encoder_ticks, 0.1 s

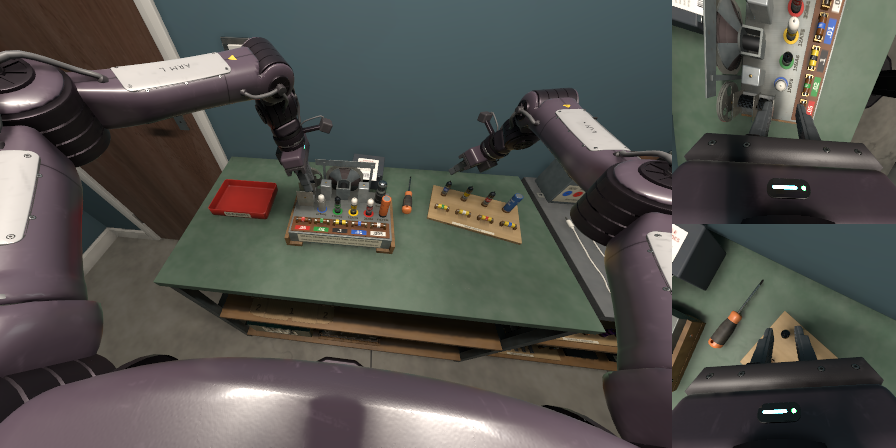R joints 90 26 -98 26 -61 21 65, 754 -324 130, 40 24 -89, 52 -86 0, 30. L joints 109 30 -110 78 -73 25 56, 584 133 184, 2 -21 -98, -99 -10 0, 34. Torso joints 725. Base. Camera 134 8 607, 60 7 -80, 11 -99 0
3070,2349,933,2340,1354,2285,2785,30,3286,2385,800,2932,1223,2333,2688,34,725,0,0,2048

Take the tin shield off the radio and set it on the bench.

3074,2316,895,2290,1368,2323,2795,30,3301,2323,766,2893,1244,2370,2667,34,724,0,0,2048
